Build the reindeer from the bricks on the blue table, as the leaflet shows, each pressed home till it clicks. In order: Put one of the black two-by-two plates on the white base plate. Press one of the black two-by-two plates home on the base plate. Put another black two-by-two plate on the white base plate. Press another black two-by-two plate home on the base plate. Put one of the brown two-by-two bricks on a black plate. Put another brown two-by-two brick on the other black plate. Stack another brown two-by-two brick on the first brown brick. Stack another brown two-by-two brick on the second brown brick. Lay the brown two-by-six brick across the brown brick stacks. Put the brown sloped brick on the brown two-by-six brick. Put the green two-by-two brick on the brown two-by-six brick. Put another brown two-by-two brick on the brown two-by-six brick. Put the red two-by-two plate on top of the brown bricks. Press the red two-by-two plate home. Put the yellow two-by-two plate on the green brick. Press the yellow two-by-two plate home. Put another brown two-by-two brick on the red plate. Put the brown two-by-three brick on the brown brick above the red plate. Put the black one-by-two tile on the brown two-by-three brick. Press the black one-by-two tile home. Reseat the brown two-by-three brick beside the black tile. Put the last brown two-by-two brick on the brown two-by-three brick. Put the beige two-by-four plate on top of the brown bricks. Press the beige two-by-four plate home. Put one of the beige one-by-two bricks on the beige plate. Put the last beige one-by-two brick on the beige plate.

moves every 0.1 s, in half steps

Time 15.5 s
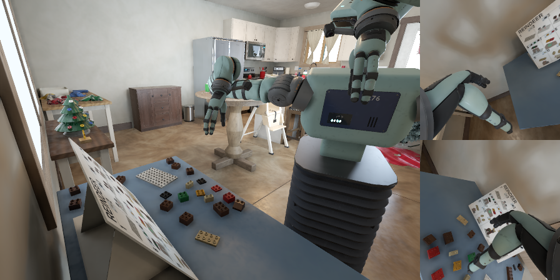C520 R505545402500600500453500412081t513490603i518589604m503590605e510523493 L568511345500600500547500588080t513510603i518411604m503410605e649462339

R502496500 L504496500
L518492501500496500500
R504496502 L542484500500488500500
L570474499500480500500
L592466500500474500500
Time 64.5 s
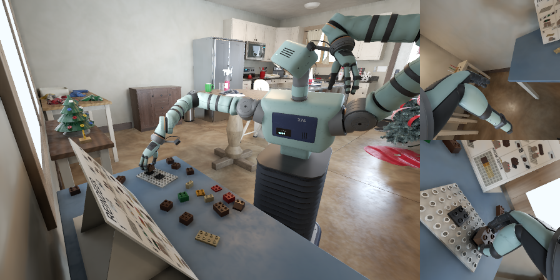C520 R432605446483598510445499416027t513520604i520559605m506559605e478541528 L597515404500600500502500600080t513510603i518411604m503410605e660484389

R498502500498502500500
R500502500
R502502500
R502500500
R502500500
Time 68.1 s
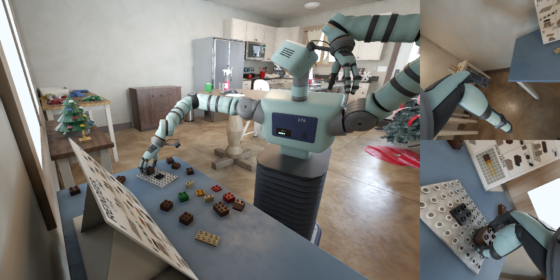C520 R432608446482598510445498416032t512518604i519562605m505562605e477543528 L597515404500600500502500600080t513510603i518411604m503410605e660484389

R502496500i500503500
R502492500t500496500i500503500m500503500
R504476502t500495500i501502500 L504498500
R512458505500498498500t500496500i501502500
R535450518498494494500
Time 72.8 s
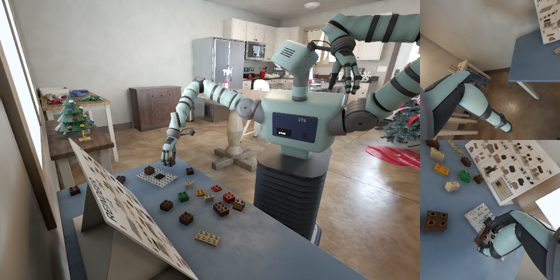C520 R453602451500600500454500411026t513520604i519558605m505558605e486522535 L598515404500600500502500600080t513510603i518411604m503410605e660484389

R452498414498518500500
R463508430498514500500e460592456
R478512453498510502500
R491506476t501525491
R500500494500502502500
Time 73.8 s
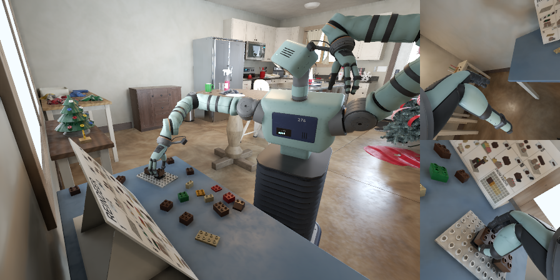C520 R445606437499600498446498416026t512520604i519558605m505559605e477543527 L597515404500600500502500600080t513510603i518411604m503410605e660484389

R502504502
R502500500
R502498500
hold
R504500502
hold
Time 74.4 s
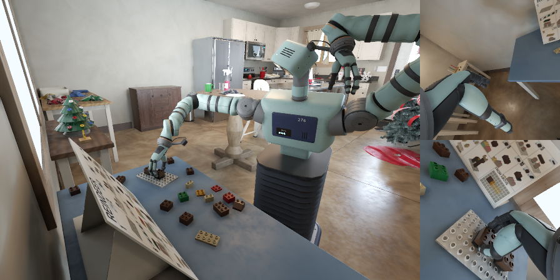C520 R445606437499600498445497417026t512520604i519558605m505559605e477543527 L597515404500600500502500600080t513510603i518411604m503410605e660484388

R502500500
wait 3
R502504500500498500500
R502508500
R502510502
R502514502
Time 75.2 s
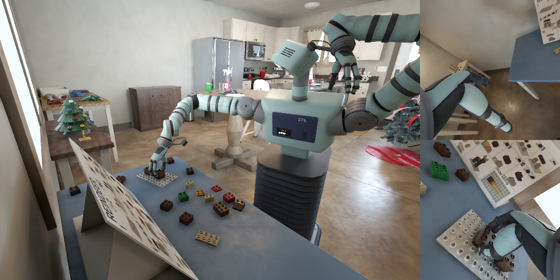C520 R445607437499600497446497416026t512520604i519558605m505558605e477544527 L598515404500600500502500600080t513510603i518411604m503410605e660484388

R502514500
R502514502
hold
hold
R502506500
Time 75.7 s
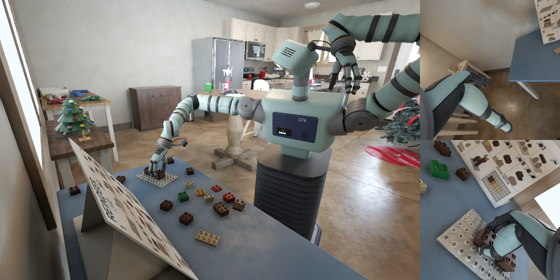C520 R445608437499600497446497416026t512520604i519558605m505558605e477544527 L598515404500600500502500600080t513510603i518411604m503410605e660484388

R502498502t504526491
R502498502
hold
hold
Rt501513497i500493499m500494498
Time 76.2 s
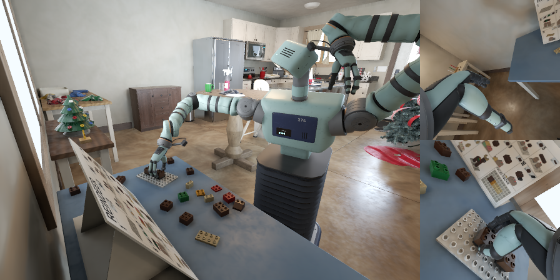C520 R445607437499600498446497416026t512520604i519558605m505559605e477544527 L597515404500600500502500600080t513510603i518411604m503410605e660484388

Rt500499500i500499500m500499500
Ri500501500m500501500
Rt500499500i500501500m500501500
Rt500499500i500502500m500502500
Rt500498500i500503500m500503500
Rt500496500i499504500m500504500
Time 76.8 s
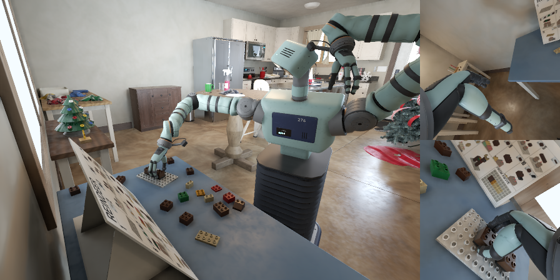C520 R445608437499600498446498416031t512517604i520561605m505561605e477544527 L597515404500600500502500600080t513510603i518411604m503410605e660484389

Ri500502500m500502500
Ri500501500m500501500
R502496500t501499500
R502484502t501498500i500503500m500503500
R504462508500502500500
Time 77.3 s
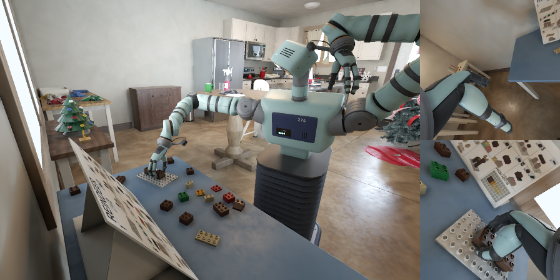C520 R445606438499600498446498416039t513513604i519565605m505565605e477543527 L597515404500600500502500600080t513510603i518411604m503410605e660484389

R507448530500512500500
R511452565500524500500i501501500
R514464591502532498500
R514478603502534498500
R514492605502534498500
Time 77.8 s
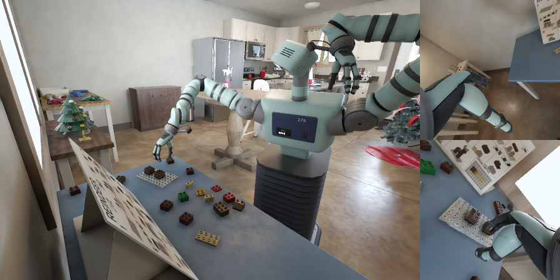C520 R448597458499600498426498432042t513512604i520566605m505567605e487520535 L598515404500600500502500600080t513510603i518411604m503410605e660484389

R516504605502534498500
R514518587502530498500
R510530556502522500500
R505530528502514500500
R502514510
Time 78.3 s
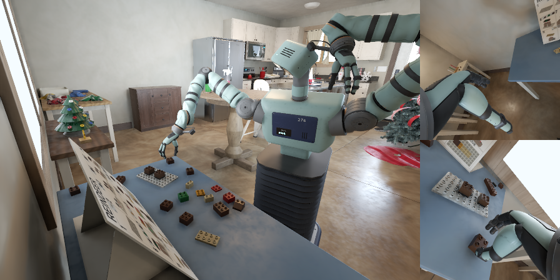C520 R450603474500600499414499449042t513512604i520566605m505567605e494510538 L597515404500600500502500600080t513510603i518411604m503410605e660484388

hold
hold
hold
hold
R498502506
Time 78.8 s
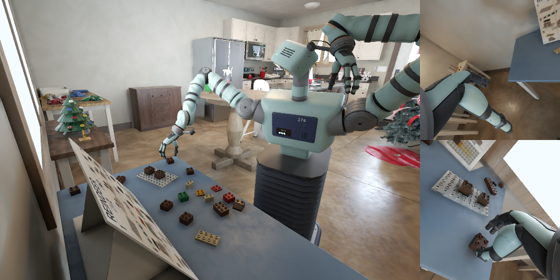C520 R450603475500600500414500449042t513512604i520566605m505567605e494510538 L597515404500600500502500600080t513510603i518411604m503410605e660484388

R496508508502498500500
R498518506
R502526502500500500500t500501501i500499500
R502524500t500505500i499497500m500498500
R502518500t500501500i500499500m501500500
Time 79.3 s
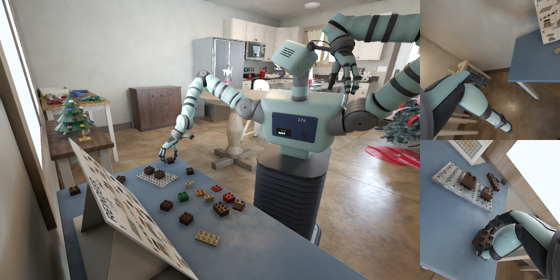C520 R449609475500600500414500449038t513514604i520565605m505566605e491514538 L597515404500600500502500600080t513510603i518411604m503410605e660484388

Rm500499500
hold
hold
Rt500504500i500495500m500495500
R502498502
Rt500504500i500494500m500495500
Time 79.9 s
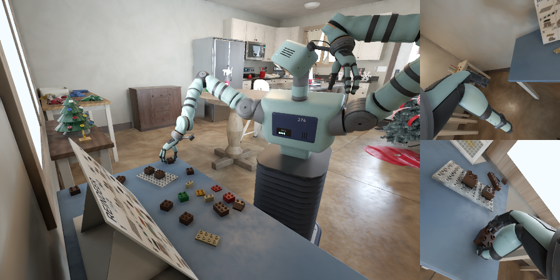C520 R449610476500600500414500449034t513516604i520562606m505562605e491515538 L597515404500600500502500600080t513510603i518411604m503410605e660484388

Rt500504500i500494500m500495500
Ri500494500m500495500
Rt500499500i500499500m500497500
Rt501510498i499495498m500496498
Rt502521495i498491497m500493497
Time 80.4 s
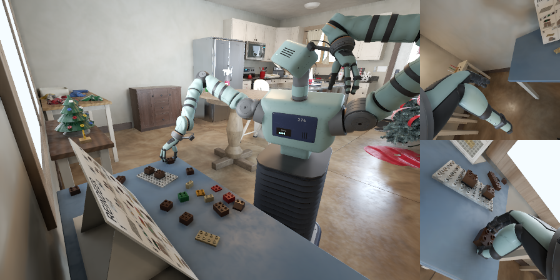C520 R449610476500600500414500449030t513516605i520558606m505558606e491515538 L597515404500600500502500600080t513510603i518411604m503410605e660484388

Rt503528491i498487496m500489495
hold
Rt502527491i498486496m499488495
hold
hold
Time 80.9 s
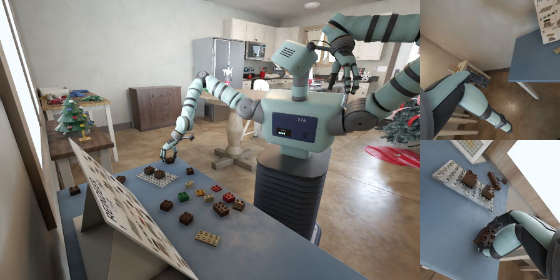C520 R449610476500600500414500449026t513519604i519557605m505557605e491515538 L597515404500600500502500600080t513510603i518411604m503410605e660484388

hold
R498476494500498500500
R493458482500496500500
R480454459500484500500
R467458439498472500500
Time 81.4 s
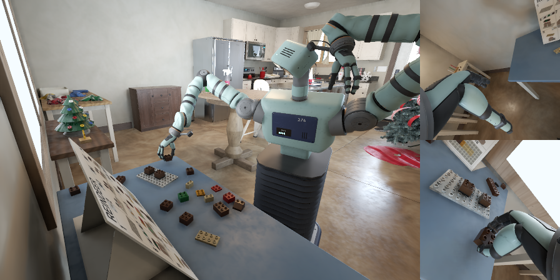C520 R447604471500600500417500444026t513519604i519557605m504557605e491514537 L598515404500600500502500600080t513510603i518411604m503410605e660484388

R457460426498466500500
R455464424500464500500
R455470424498464500500
R459478426498466500500
R472502445498474500500e465574466
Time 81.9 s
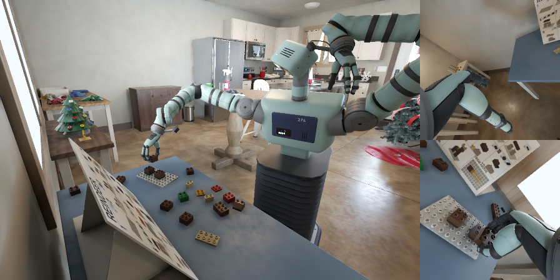C520 R434596450501600500439501421026t513519604i519557605m504557605e481532532 L597515404500600500502500600080t513510603i518411604m503410605e660484388

R485520467498482500500e477552471
R497514486500490502500
R502504498
hold
hold
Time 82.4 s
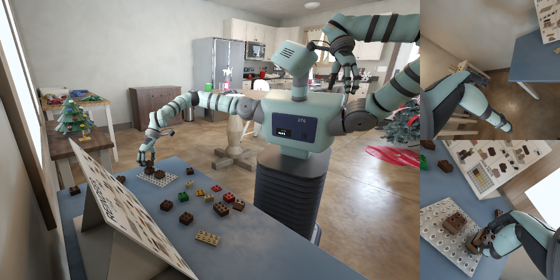C520 R432600446501600499446500416026t513519604i519557605m504557605e478539529 L597515404500600500502500600080t513510603i518411604m503410605e660484389

R502502502498498500500
R502506502
R502506502
R502504500
Rt501526491m500488496
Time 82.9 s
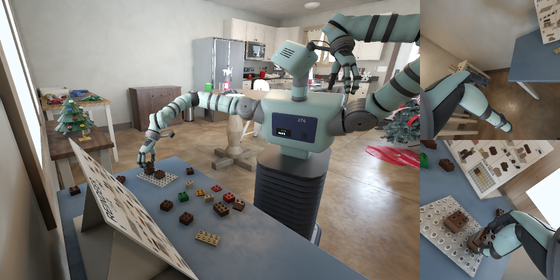C520 R432602446502600499447500415026t513519604i519557605m504557605e478540529 L597515404500600500502500600080t513510603i518411604m503410605e660484389

R502498500
R502498502
R504498502
hold
R502500502
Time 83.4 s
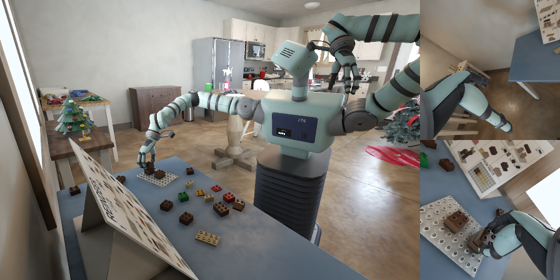C520 R432602446501600499447500415026t512519604i519558605m504558605e478540529 L597515404500600500502500600080t513510603i518411604m503410605e660484389

hold
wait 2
R502502500
R502506500500500502500
R502510502
R502514502
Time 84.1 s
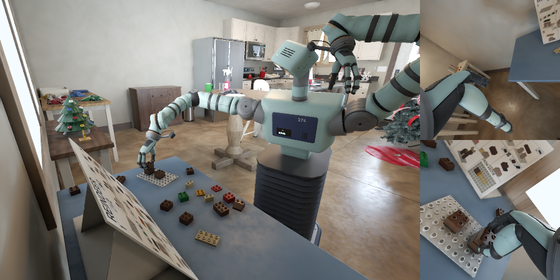C520 R432602446500600498447499415026t512519604i519557605m505558605e478540529 L598515404500600500502500600080t513510603i518411604m503410605e660484388

R502516500
R502514502
hold
R502512502
R502504502
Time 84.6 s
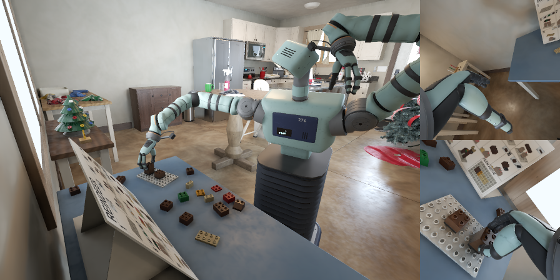C520 R432603446500600498447499415026t512519604i519557605m504558605e478541529 L598515404500600500502500600080t513510603i518411604m503410605e660484388

R502498502
R502498502
hold
hold
Rt501514497i500493498m500494498
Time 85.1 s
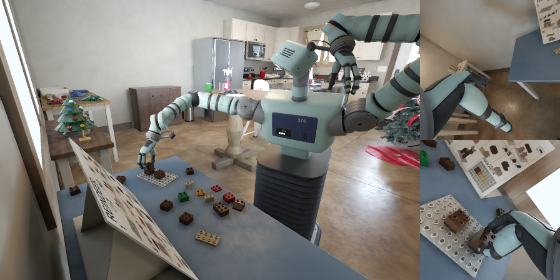C520 R432603446501600498447499415026t512519604i519558605m504558605e478540529 L597515404500600500502500600080t513510603i518411604m503410605e660484389

Rt500499500i500499500m500499500
Ri500501500m500501500
Rt500499500i500501500m500501500
Rt500499500i500502500m500502500
Rt500498500i500503500m500503500
Rt500496500i500505500m500505500
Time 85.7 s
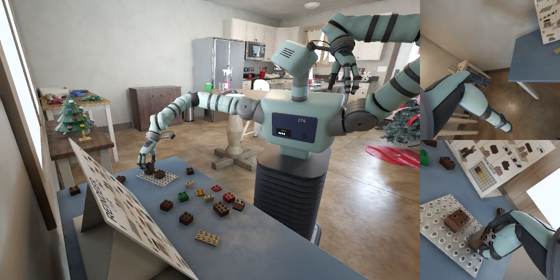C520 R432603446501600499447499415032t512516604i520561606m505561605e478540529 L597515404500600500502500600080t513510603i518411604m503410605e660484389

Rt500497500
Rt501499500m501502500
hold
R504482498t501498500i500502500m501502500
R506460492
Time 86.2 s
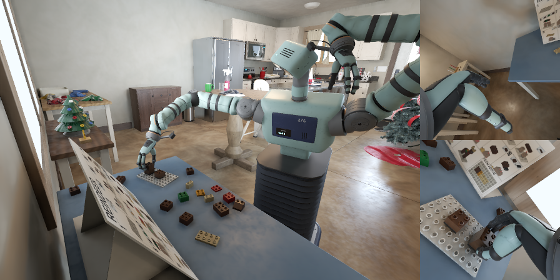C520 R432603446501600499447499415038t513514604i520565606m505564605e478539529 L597515404500600500502500600080t513510603i518411604m503410605e660484389

R519454471500498502500m500502500
R539466438500496502500
R550482414500494500500
R552496406500492500500
R554506406500492500500
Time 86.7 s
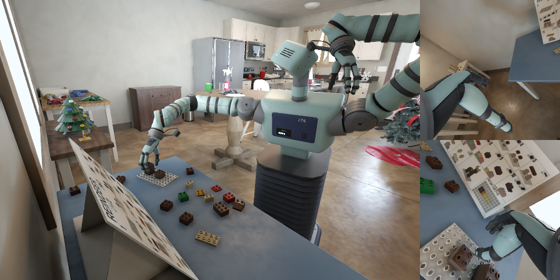C520 R440595431500600499450499413042t513512604i520566606m506567605e475546520 L597515404500600500502500600080t513510603i518411604m503410605e660484389

R554510406500494500500
R556510406500494500500
R556510406500494502500
R554510408500494502500
R554510408500494500500
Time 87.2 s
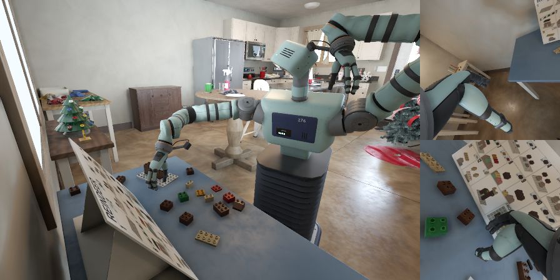C520 R456599402500600500456500410042t513512604i520566606m506567605e473557497 L597515404500600500502500600080t513510603i518411604m503410605e660484389

R547514422500494500500
R535516441
R522512465498498502500
R511504486
hold
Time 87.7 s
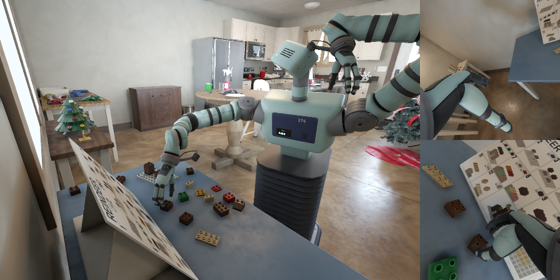C520 R463603388500600500459500409042t513512604i520566606m506567605e475562484 L598515403500600500502500600080t513510603i518411604m503410605e660484389

R502496504500500500500
hold
hold
R498502504
R494508506
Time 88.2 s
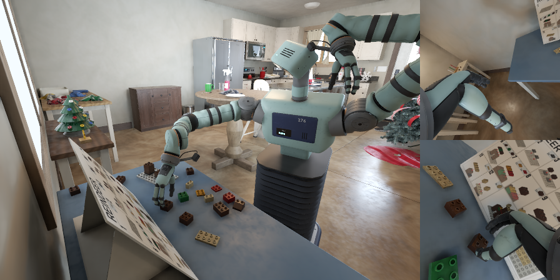C520 R463604388500600500459500409042t513512604i520566606m506567605e475562484 L598515403500600500502500600080t513510603i518411604m503410605e660484389

R496516506
R500524504t500501500i500499500m500499500
R502524502
R502520500
hold
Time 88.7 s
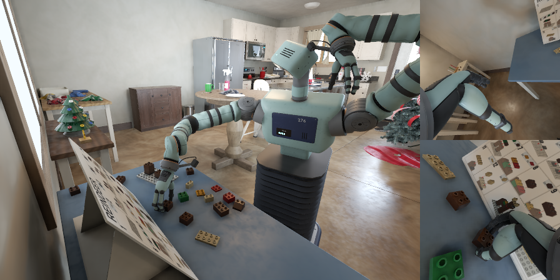C520 R462609389500600500459500409041t513513604i520566606m505566605e476565485 L597515404500600500502500600080t513510603i518411604m503410605e660484389

R502500502
hold
Rt500505500i500495500m500495500
hold
Ri500495500m500495500
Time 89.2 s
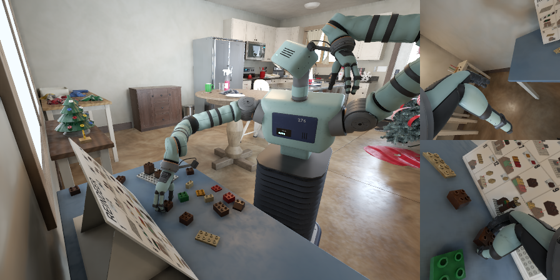C520 R462610389500600500459500409032t513517604i520561606m505562605e476566485 L597515404500600500502500600080t513510603i518411604m503410605e660484389

Rt500504500i500494500m500495500
Ri500494500m500495500
Rt500499500i500499500m500497500
Rt500509498i500496498m500496498
Rt501521495i499491497m499492497
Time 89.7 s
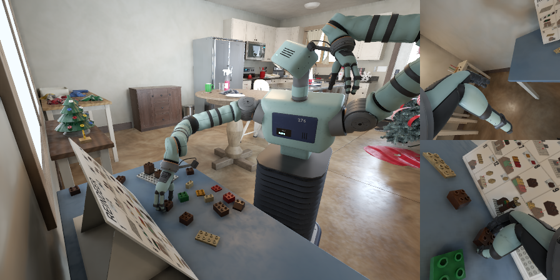C520 R462610389500600500459500409029t513517604i520558605m506558606e476566485 L597515404500600500502500600080t513510603i518411604m503410605e660484389

Rt502528491i499487496m499489495
hold
Rt503527491i498486496m500487495
hold
Rt503526491
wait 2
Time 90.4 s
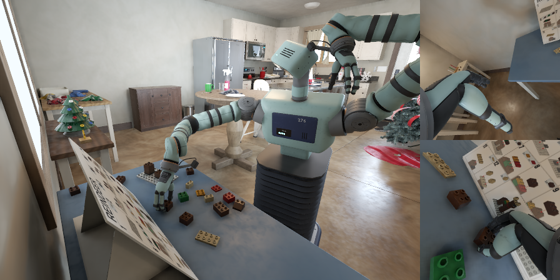C520 R462610389500600500459500409026t513519604i519557605m506558605e476566485 L597515404500600500502500600080t513510603i518411604m503410605e660484389

R500478510
R495460526e491472520
R484456555500504500500
R473462581500508500500
R468468595500508498500
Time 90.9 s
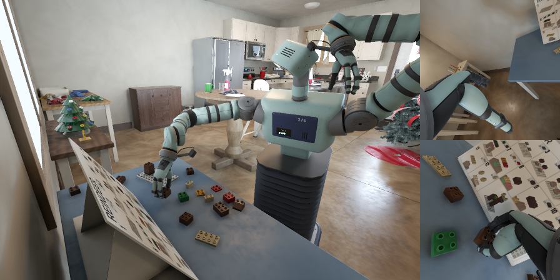C520 R459603400499600500456500410026t513519604i519557605m506558605e473559496 L598515404500600500502500600080t513510603i518411604m503410605e660484389

R466468599500508498500
R466470599502510500500
R468474599502510500500
R468478599502508498500
R468486595502508498500
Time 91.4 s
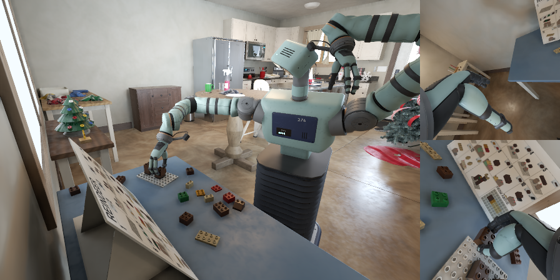C520 R449596427500600500449500414026t513519604i519557605m506558605e475545520 L597515404500600500502500600080t513510603i518411604m503410605e660484388

R477506571500508500500
R486524543
R495518518502502500500
R500504506
R502496500500500500500
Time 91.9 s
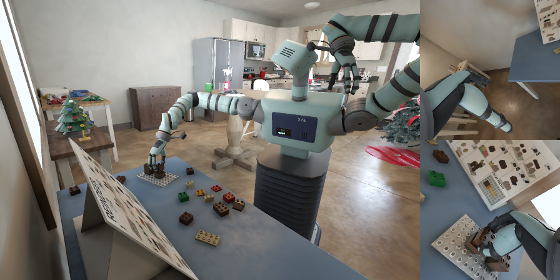C520 R445600437500600500446501416026t513519604i519557605m506558605e477540527 L597515404500600500502500600080t513510603i518411604m503410605e660484388

hold
hold
R502502502
R502506502500498500500
R504506500
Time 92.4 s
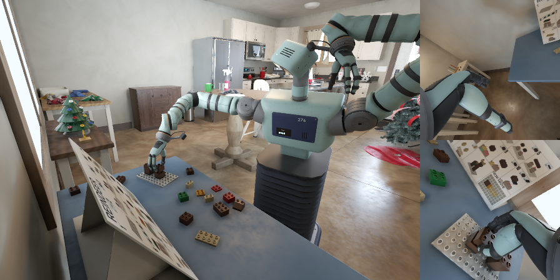C520 R445600438500600500446500416026t513519604i519557605m506558605e477540527 L597515404500600500502500600080t513510603i518411604m503410605e660484388

R504504500
R502502500
hold
hold
R504498502
hold
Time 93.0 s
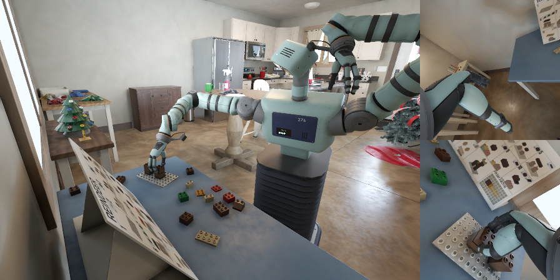C520 R445602437500600500447500415026t513519604i519558605m506558605e477541527 L597515404500600500502500600080t513510603i518411604m503410605e660484388

R502500502
hold
hold
hold
R502502500498498502500
R504506502
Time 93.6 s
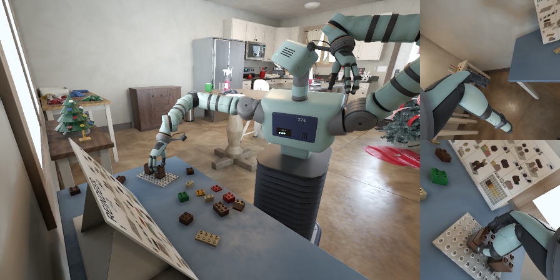C520 R445602437500600499447499415026t513519604i519557605m506558605e477541527 L598515404500600500502500600080t513510603i518411604m503410605e660484388

R504510502
R502512500
R502514500
R502514502
hold
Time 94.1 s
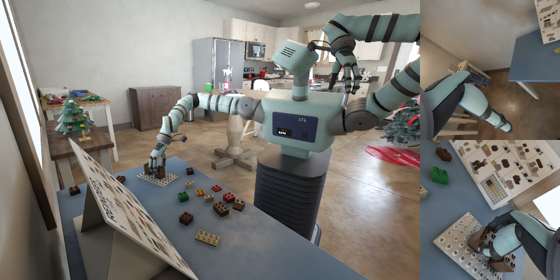C520 R445603437499600499447499415026t513519604i519558605m506558605e477541527 L598515404500600500502500600080t513510603i518411604m503410605e660484388

R502512502
R502504502
R502498502
R502498502
hold
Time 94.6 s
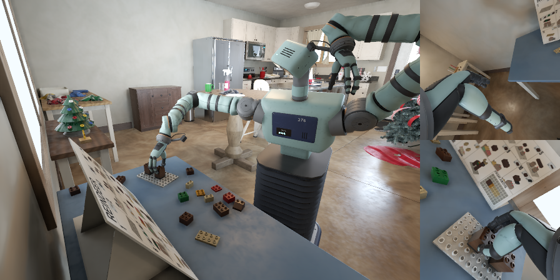C520 R445603437500600499447499415026t513519604i519558605m506558605e477541527 L597515403500600500502500600080t513510603i518411604m503410605e660484388

hold
Rt501513497i500493498m499493498
Rt500499500i500499500m500499500
Ri500501500m500501500
Rt500499500i499502500m500502500
R502498500t500499500i500502500m500502500
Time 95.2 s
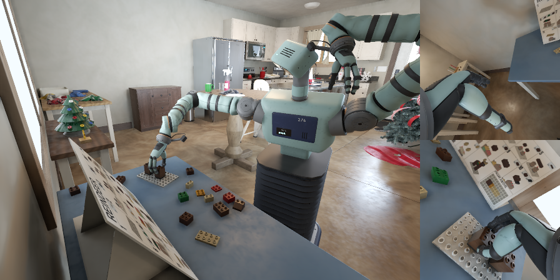C520 R445603438500600499447499415030t513517604i520559605m506559605e477541527 L597515404500600500502500600080t513510603i518411604m503410605e660484388

Rt500498500i500503500m500502500
Rt500496500i500504500m500504500
Rt500497500
Rt500499500i500502500
hold
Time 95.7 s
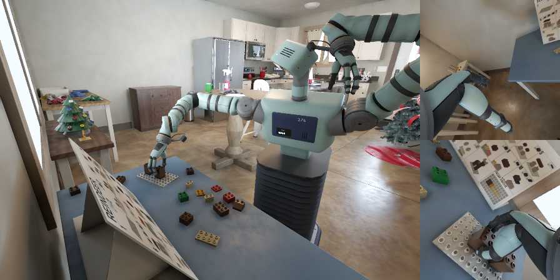C520 R445603438500600499447499415038t513514604i519564605m506564605e477541527 L597515404500600500502500600080t513510603i518411604m503410605e660484389

R502484500500502500500t500498500i501503500m500503500
R502462500500504500500
R494450498500512500500
R482450493500524500500
R471460487500532500500
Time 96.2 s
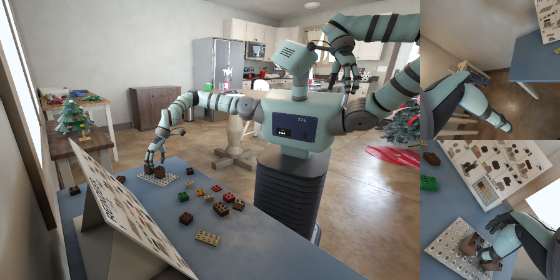C520 R443594437500600499439499421042t513512604i520567605m506567605e477539526 L598515404500600500502500600080t513510603i518411604m503410605e660484388

R459476482500536502500
R453490480500536502500
R453498480500536500500
R453504480500536500500
R453510480500536502500
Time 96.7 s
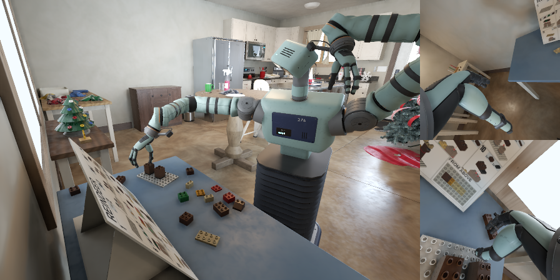C520 R430592431501600499416500445042t513512604i520567605m506567605e474546516 L597515404500600500502500600080t513510603i518411604m503410605e660484388

R453514480500536502500
R453514480500536502500
R453514480502536502500
R455516480502536502500
R455518480500536502500
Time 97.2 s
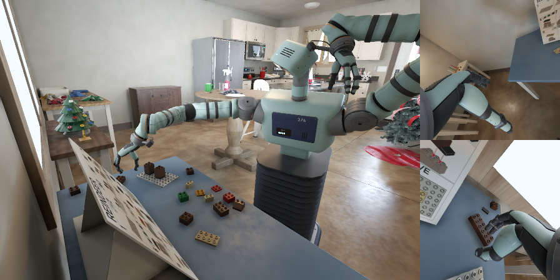C520 R417597426501600500403501477042t513512604i520567605m506567605e472554499 L597515404500600500502500600080t513510603i518411604m503410605e660484389

R455516480500536502500
R459518482500534502500
R465522486500528502500
R478518491500520502500
R492508498
